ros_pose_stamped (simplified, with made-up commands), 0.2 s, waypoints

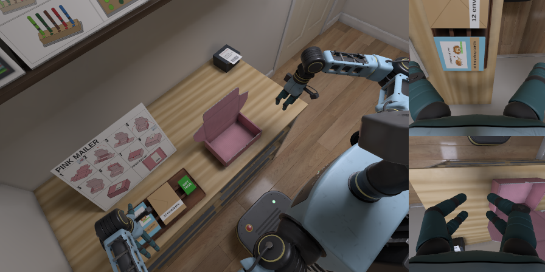R 390 -263 1001, 8 17 -98, -1 99 17, 34, tips 19 -25 130, 19 25 131, -19 26 131, -19 -25 131. L 417 502 937, 0 0 -100, -100 4 0, 112, tips 18 94 113, 19 -95 113, -19 -94 113, -19 91 115. Base. Camera 177 306 1774, 38 -25 -89, -67 -74 -8
right_pose: {position: {x: 0.3903, y: -0.2634, z: 1.0013}, orientation: {x: -0.001, y: 0.996, z: 0.084, w: 0.041}}
right_gripper: {position: 0.0342}
right_thumb: {thumb_x: 0.0189, thumb_y: -0.0250, thumb_z: 0.1305}
right_index: {index_x: 0.0186, index_y: 0.0255, index_z: 0.1311}
right_middle: {middle_x: -0.0186, middle_y: 0.0256, middle_z: 0.1310}
right_ring: {ring_x: -0.0186, ring_y: -0.0254, ring_z: 0.1309}
left_pose: {position: {x: 0.4175, y: 0.5020, z: 0.9374}, orientation: {x: -0.693, y: 0.721, z: 0.002, w: 0.000}}
left_gripper: {position: 0.1117}
left_thumb: {thumb_x: 0.0182, thumb_y: 0.0943, thumb_z: 0.1131}
left_index: {index_x: 0.0186, index_y: -0.0946, index_z: 0.1128}
left_middle: {middle_x: -0.0186, middle_y: -0.0941, middle_z: 0.1131}
left_ring: {ring_x: -0.0186, ring_y: 0.0914, ring_z: 0.1152}
base: {forward: 0.0000, left: 0.0000, turn_left: 0.000}

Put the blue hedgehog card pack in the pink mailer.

right_pose: {position: {x: 0.3902, y: -0.2635, z: 1.0013}, orientation: {x: -0.001, y: 0.996, z: 0.084, w: 0.040}}
right_gripper: {position: 0.0348}
right_thumb: {thumb_x: 0.0190, thumb_y: -0.0251, thumb_z: 0.1305}
right_index: {index_x: 0.0186, index_y: 0.0260, index_z: 0.1306}
right_middle: {middle_x: -0.0186, middle_y: 0.0257, middle_z: 0.1306}
right_ring: {ring_x: -0.0186, ring_y: -0.0247, ring_z: 0.1312}
left_pose: {position: {x: 0.4514, y: 0.5019, z: 0.9130}, orientation: {x: -0.693, y: 0.721, z: 0.002, w: 0.000}}
left_thumb: {thumb_x: 0.0182, thumb_y: 0.0885, thumb_z: 0.1170}
left_index: {index_x: 0.0186, index_y: -0.0887, index_z: 0.1167}
left_middle: {middle_x: -0.0186, middle_y: -0.0891, middle_z: 0.1170}
left_ring: {ring_x: -0.0186, ring_y: 0.0855, ring_z: 0.1191}
base: {forward: 0.0000, left: -0.0001, turn_left: 0.000}
